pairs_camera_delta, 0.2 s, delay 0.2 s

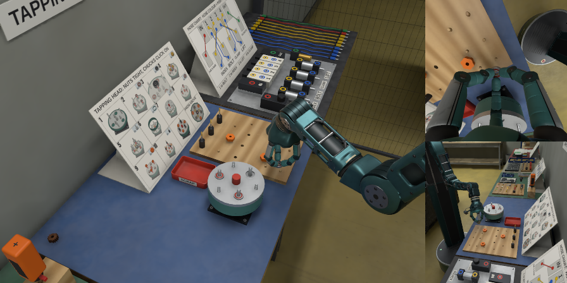R 197 57 1099, 0 73 68, 8 68 -73, 11, tips 0 -12 151, 13 7 151, -12 7 151. Base. Camera 846, -1 -73 -68

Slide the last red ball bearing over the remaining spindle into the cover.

position x=-51 y=-22 z=-72 rotation rx=-0.2 ry=+8.8 rz=+8.0 grip=-11 thumb thumb_x=+0 thumb_y=+9 thumb_z=-4 index index_x=-14 index_y=-8 index_z=-7 middle middle_x=+14 middle_y=-8 middle_z=-9 | base forward=+0 left=+0 turn_left=+0.0
